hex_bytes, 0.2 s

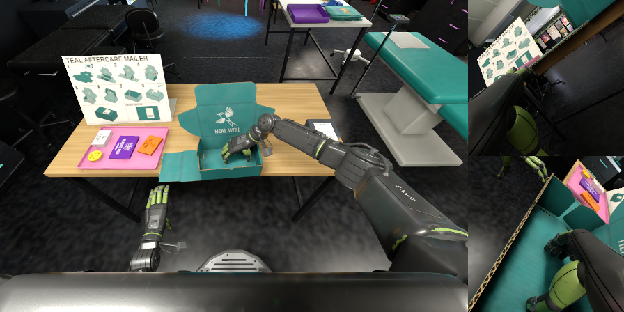R 14 614 420, -1 100 1, -100 -1 -5, 80, tips 15 -1 124, 21 95 126, 4 94 126, -12 95 122, -28 96 107. L -266 706 253, -5 80 59, 8 59 -80, 96, tips 15 36 106, 21 -130 107, 4 -130 109, -13 -131 104, -30 -123 85. Base. Head 0 54. Camera 1431, 0 81 58, 100 0 0

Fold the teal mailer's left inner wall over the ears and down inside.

80080080080080080022880080080080080080080080080080080080080080080080A703864800800800000800800800800800800800800800800800800800800800800800800800800
